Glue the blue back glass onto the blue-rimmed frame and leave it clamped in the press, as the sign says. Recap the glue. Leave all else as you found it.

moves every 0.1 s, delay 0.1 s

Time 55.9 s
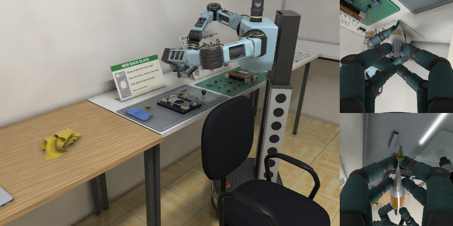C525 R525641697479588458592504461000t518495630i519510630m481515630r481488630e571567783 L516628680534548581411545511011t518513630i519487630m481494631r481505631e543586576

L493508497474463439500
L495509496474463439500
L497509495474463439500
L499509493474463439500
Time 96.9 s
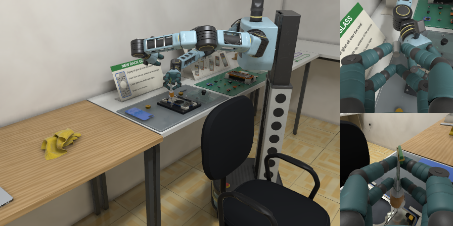C525 R501640637488517402401500512000t519496629i519509629m481512629r481490629e558618748 L482609645534548581589511456010t518513630i519487630m481494631r481505631e538569588

R497499497
hold
hold
R502498502
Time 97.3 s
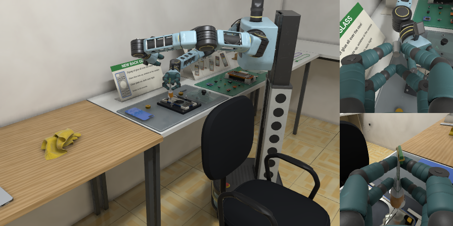C525 R500640636488517402401500512000t519496629i519509629m481512629r481490629e557618746 L482609645534548581589511456010t518513630i519487630m481494631r481505631e538569588

R503499504
R504499505
R505499505
R505499505
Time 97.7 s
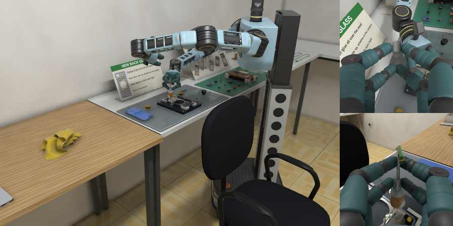C525 R500640637488517402401500512000t519496629i519509629m481512629r481490629e558618747 L482609645534548581589511456010t518513630i519487630m481494631r481505631e538569588

R505499506
R505499506
R505499505
R505499505t499516492
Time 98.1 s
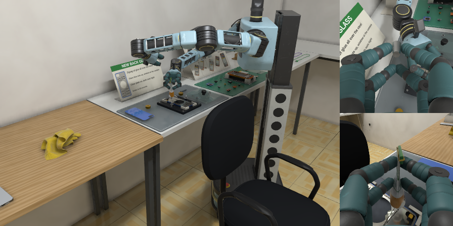C525 R501639638488517402401500512000t519496629i519509629m481512629r481490629e558618749 L482609645534548581589511456010t518513630i519487630m481494631r481505631e538569588

R505499505
R505499506
R505499506
R505499506
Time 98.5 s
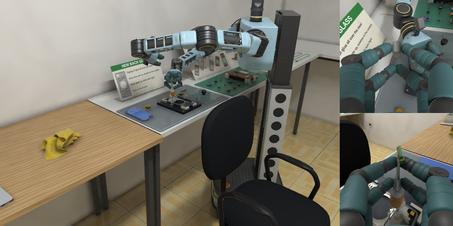C525 R503639640488517402401500512000t518496629i519509629m481512629r481490629e559619751 L482609645534548581589511456010t518513630i519487630m481494631r481505631e538569588

R505499505
R505499505
R505499505
R505499505
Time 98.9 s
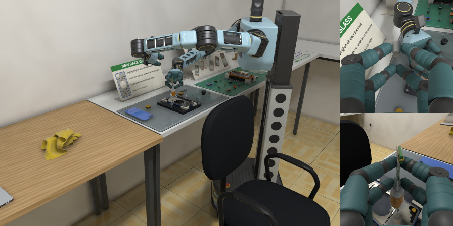C525 R504639641488517402401500512000t518496629i519509629m481512629r481490629e560619752 L482609645534548581589511456010t518513630i519487630m481494631r481505631e538569588

R505499505
R505499505
R504499506
R505499506
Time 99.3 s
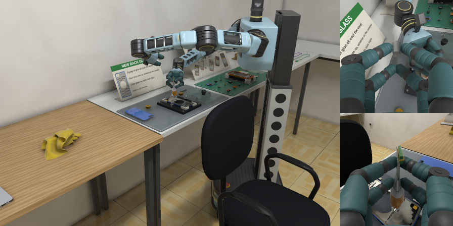C525 R505639642488517402401500512000t518496629i519509629m481512629r481490629e561619754 L482609645534548581589511456010t518513630i519487630m481494631r481505631e538569588

R505499506
R505499505
R505499505
R505499505
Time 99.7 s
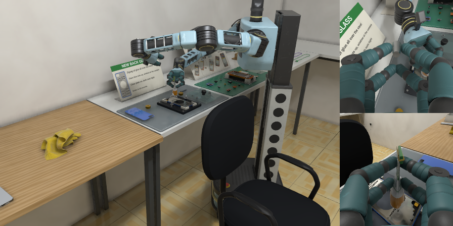C525 R506639644488517402401500512000t518496629i519509629m481512629r481490629e561619756 L482609645534548581589511456010t518513630i519487630m481494631r481505631e538569588

R505499505
R505499505t500516490
R504499505
R504499506
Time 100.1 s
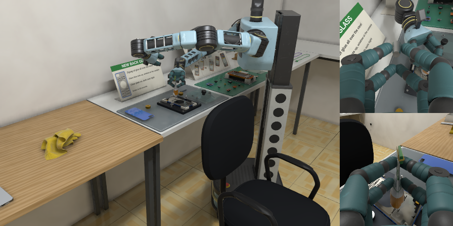C525 R507639645488517402401500512000t518496629i519509629m481512629r481490629e562619757 L482609645534548581589511456010t518513630i519487630m481494631r481505631e538569588

R504499505
R504499505
hold
R501499501
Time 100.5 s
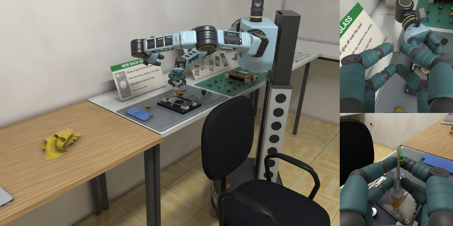C525 R508639646488517402401500512000t518496629i519509629m481512629r481490629e563619759 L482609645534548581589511456010t518513630i519487630m481494631r481505631e538569588

R500499499
R498499498
R497499497
R497499497
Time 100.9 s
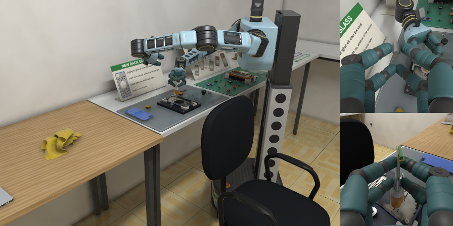C525 R508639646488517402401500512000t518496629i519509629m481512629r481490629e562619758 L482609645534548581589511456010t518513630i519487630m481494631r481505631e538569588

R497499497
R497499497
R497499497
R497499497
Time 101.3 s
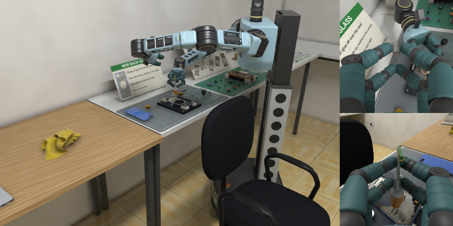C525 R506639645488517402401500512000t518496629i519509629m481512629r481490629e562619757 L482609645534548581589511456010t518513630i519487630m481494631r481505631e538569588

R497499497
R497499497
R496499497
R497499497
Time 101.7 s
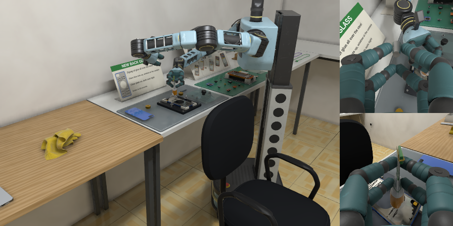C525 R505639644488517402401500512000t518496629i519509629m481512629r481490629e561619756 L482609645534548581589511456010t518513630i519487630m481494631r481505631e538569588

R497499497
R497499496
R497499497
R497499497
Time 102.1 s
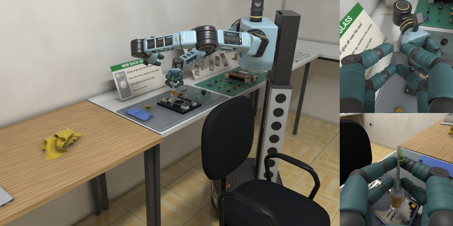C525 R504639643488517402401500512000t518496629i519509629m481512629r481490629e560619754 L482609645534548581589511456010t518513630i519487630m481494631r481505631e538569588

R497499497
R497499497
R497499497
hold
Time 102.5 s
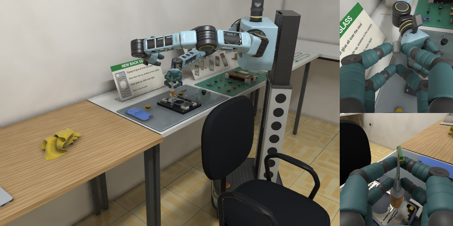C525 R502639642488517402401500512000t518496629i519509629m481512629r481490629e560619752 L482609645534548581589511456010t518513630i519487630m481494631r481505631e538569588

hold
hold
hold
R500501499 Lt500493498i500514494
R498501497
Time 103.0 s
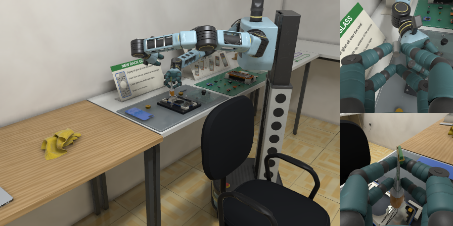C525 R502639641488517402401500512000t518496629i519509629m481512629r481490629e559619751 L482609645534548581589511456010t518513630i519487630m481494631r481505631e538569588

R497501496
R497500496
R497500497
R497499498
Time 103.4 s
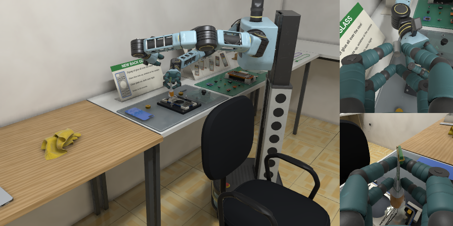C525 R500640640488517402401500512000t518496629i519509629m481512629r481490629e559619749 L482609645534548581589511456010t518514631i519488630m481494631r481505631e538569588

R497499497
R497499497
R497499497
R497499497
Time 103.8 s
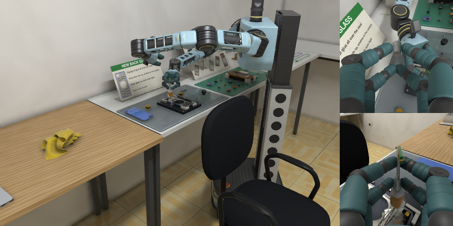C525 R499640639488517402401500512000t518496629i519509629m481512629r481490629e558619747 L482609645534548581589511456010t518514631i519488630m481494631r481505631e538569588

R498499499
hold
R502499502e498497502
R503499504
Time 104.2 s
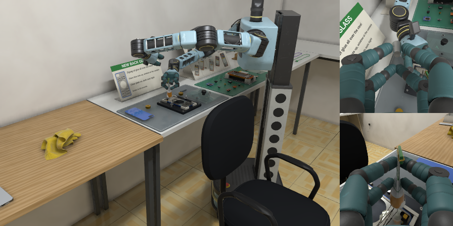C525 R498640638488517402401500512000t518496629i519509629m481512629r481490629e558619746 L482609645534548581589511456010t518514631i519488630m481494631r481505631e538569588

R504499505
R504499506
R505499506
R505499506
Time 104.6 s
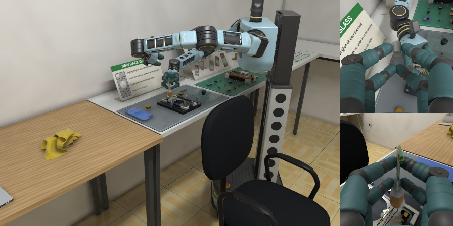C525 R499640639488517402401500512000t518496629i519509629m481512629r481490629e558618748 L482609645534548581589511456010t518514631i519488630m481494631r481505631e538569588

R505499505 Lt500492497i500512495
R504499505
R504499506
R505499506
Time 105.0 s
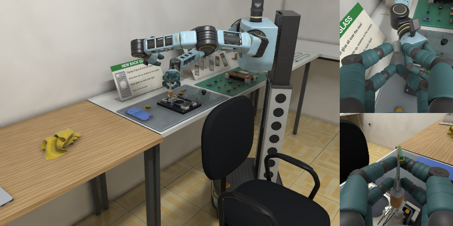C525 R500640641488517402401500512000t518496629i519509629m481512629r481490629e559618750 L482609645534548581589511456010t518514631i519488630m481494631r481505631e538569588

R505499506
R505499505
R505499505t501516491i499471480m499470481
R504499506
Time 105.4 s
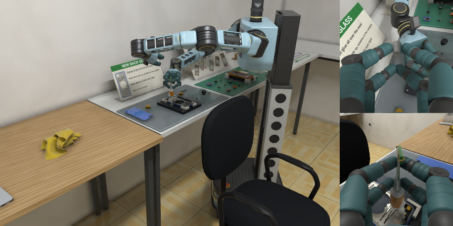C525 R501640642488517402401500512000t518496629i519509629m481512629r481490629e559619752 L482609645534548581589511456010t518514631i519488630m481494631r481505631e538569588

R504499506
R504499506
R505499505
R505499505
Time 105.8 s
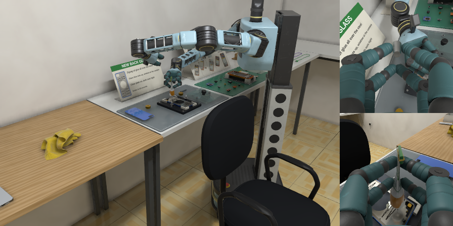C525 R502640644488517402401500512000t519496629i519509629m481512629r481490629e560619754 L482609645534548581589511456010t518514631i519488630m481494631r481505631e538569588

R505499506
R505499506
R505499506
R505499505
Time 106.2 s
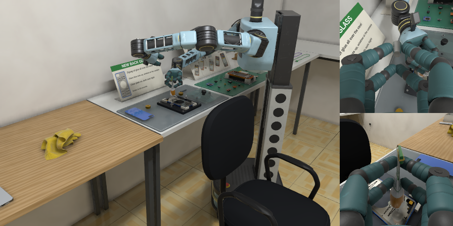C525 R503640645488517402401500512000t519496629i519509629m481512629r481490629e561619755 L482609645534548581589511456010t518514631i519488630m481494631r481505631e538569588

R504499505
R504499505
R504499505
R505499506
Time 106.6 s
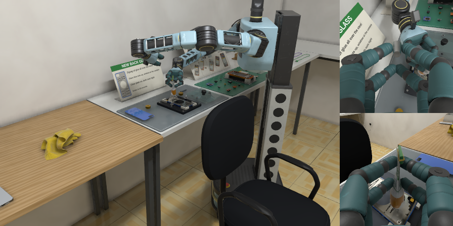C525 R504640647488517402401500512000t519496629i519509629m481512629r481490629e562619757 L482609645534548581589511456010t518514631i519488630m481494631r481505631e538569588

R505499506
R505499506
R504499505
R504499504
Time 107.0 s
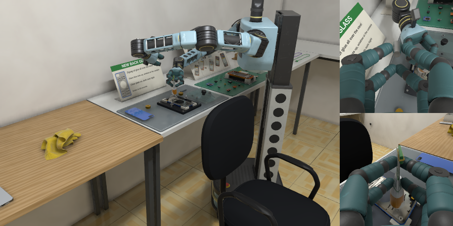C525 R505640648488517402401500512000t519496629i519509629m481512629r481490629e562619759 L482609645534548581589511456010t518514631i519488630m481494631r481505631e538569588

R502499503
R501499502
R499499500
R497499499
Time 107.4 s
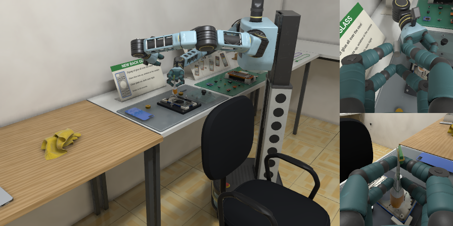C525 R506639649488517402401500512000t519496629i519509629m481512629r481490629e563619759 L482609645534548581589511456010t518514631i519488630m481494631r481505631e538569588

R496499498
R496499498
R496499497
R496499497
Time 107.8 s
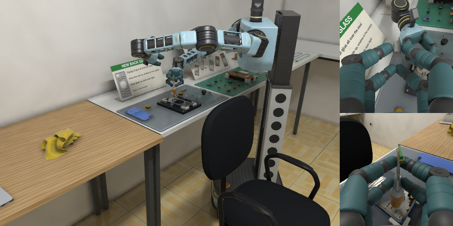C525 R504640648488517402401500512000t519496629i519509629m481512629r481490629e562619758 L482609645534548581589511456010t518514631i519488630m481494631r481505631e538569588

R496500498
R497499498
R497499498
R496499497
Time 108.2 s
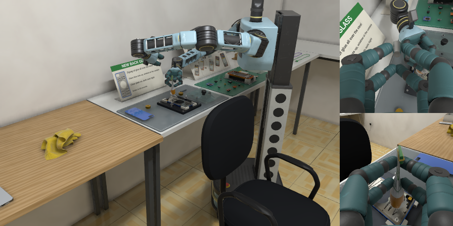C525 R503640647488517402401500512000t519496629i519509629m481512629r481490629e561619756 L482609645534548581589511456010t518514631i519488630m481494631r481505631e538569588

R496499497
R496499498
Lt500491496i500511495
hold
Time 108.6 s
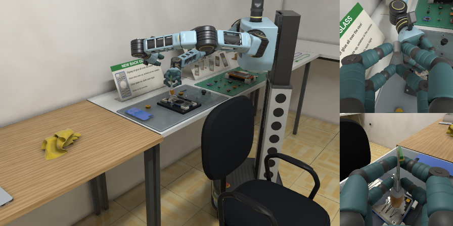C525 R501640646488517402401500512000t519496629i519509629m481512629r481490629e561619755 L482609645534548581589511456010t518514631i519488630m481494631r481505631e538569588

hold
R501499501
hold
hold
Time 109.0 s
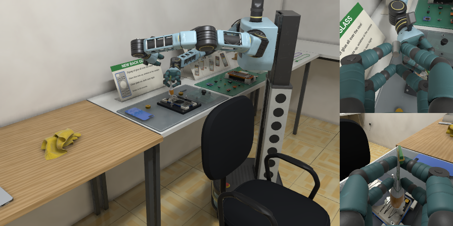C525 R501640646488517402401500512000t519496629i519509629m481512629r481490629e560619754 L482609645534548581589511456010t518513630i519487630m481494631r481505631e538569588

R502499503
R503499504
R503499505
R504499506
R504499506
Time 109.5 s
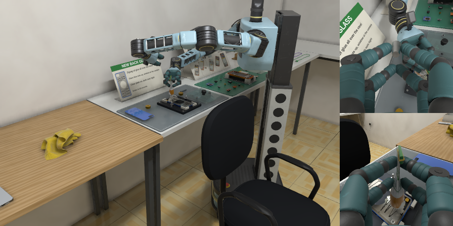C525 R501640647488517402401500512000t519496629i519509629m481512629r481490629e561619756 L482609645534548581589511456010t518513630i519487630m481494631r481505631e538569588

R504499506 Lt500493498i500513495
R504499506
R504499506
R504499506
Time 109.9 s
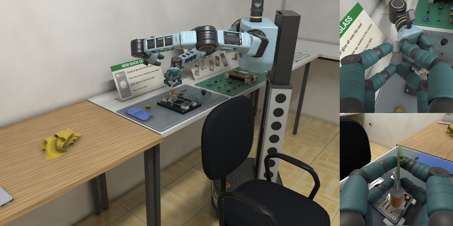C525 R502639649488517402401500512000t519496629i519509629m481512629r481490629e562619757 L482609645534548581589511456010t518513630i519487630m481494631r481505631e538569588

R504500506t500516491r500532478
R504500506
R505499505
R505499504
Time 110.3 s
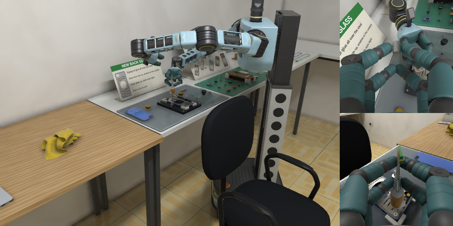C525 R503640650488517402401500512000t519496629i519509629m481512629r481490629e563619759 L482609645534548581589511456010t518513631i519487630m481494631r481505631e538569588

R505499502
R505500500500500499500
R506499499
R506499498e499497501
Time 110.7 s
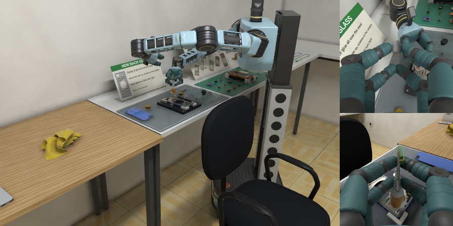C525 R504640651488517402401500512000t519496629i519509629m481512629r481490629e563619760 L482609645534548581589511456010t518513631i519487630m481494631r481505631e538569588

R507499498
R508499496
R509499494
R511499492
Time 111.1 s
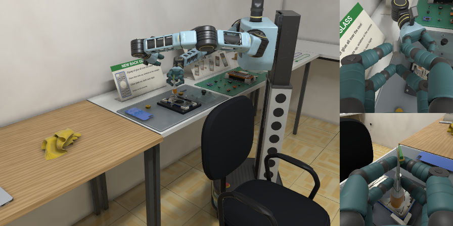C525 R506640650488517402401501512000t519496629i519509629m481512629r481490629e563619760 L482609645534548581589511456010t518513631i519487630m481494631r481505631e538569588

R512499491
R512499490
R513499490
R511499491
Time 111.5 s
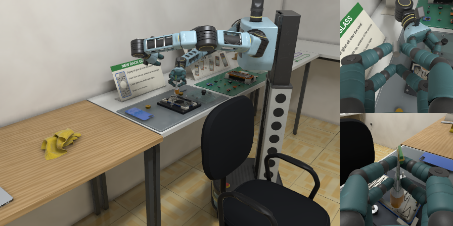C525 R509640647488517402401501512000t519496629i519509629m481512629r481490629e563619760 L482609645534548581589511456010t518513631i519487630m481494631r481505631e538569588

R510499493
R508499494
R507499495
R506499496
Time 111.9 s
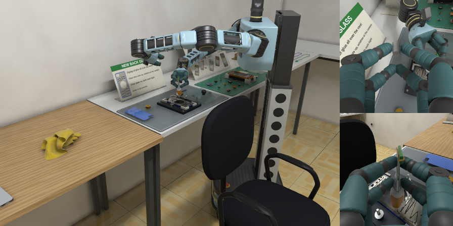C525 R511640645488517402401501512000t519496629i519509629m481512629r481490629e563619760 L482609645534548581589511456010t518513631i519487630m481494631r481505631e538569588

R505499497
R505499497
R505499497
R506499497
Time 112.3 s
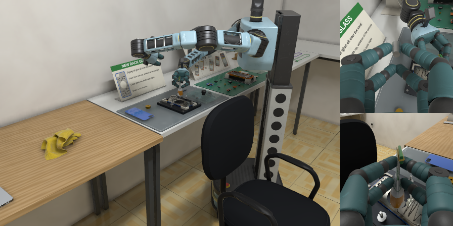C525 R513640643488518402401501512000t519496629i519509629m481512629r481490629e563619759 L482609645534548581589511456010t518513631i519487630m481494631r481505631e538569588

R506499496
R506499496
R505499496
R505499497
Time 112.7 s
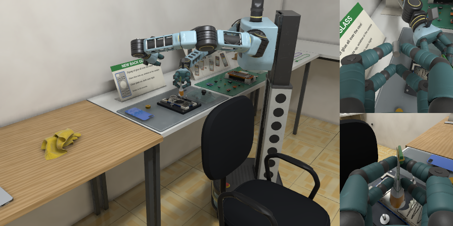C525 R514640642488517402401501512000t519496629i519509629m481512629r481490629e563619759 L482609645534548581589511456010t518513631i519487630m481494631r481505631e538569588

R505499497
R506499497
R506499497
R506499496
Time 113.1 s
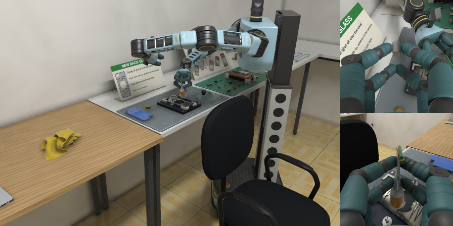C525 R515640641488517402401501512000t519496629i519509629m481512629r481490629e562619759 L482609645534548581589511456010t518513631i519487630m481494631r481505631e538569588

R506499496
R506499496
R506499497
R505499497
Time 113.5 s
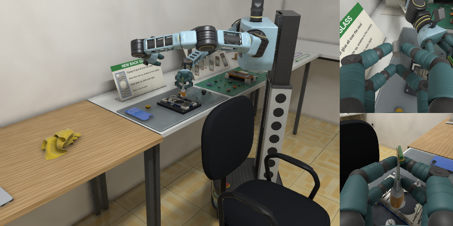C525 R517639639488517402401501512000t519496629i519509629m481512629r481490629e562619758 L482609645534548581589511456010t518513631i519487630m481494631r481505631e538569588

R505499497
R505499497
R506499497
R506499497
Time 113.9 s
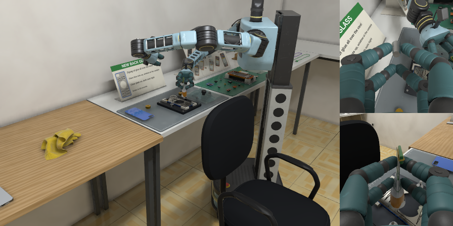C525 R518639638488517402401501512000t519496629i519509629m481512629r481490629e562618758 L482609645534548581589511456010t518513631i519487630m481494631r481505631e538569588

R506499497
R505499496
R505499496
R505499496
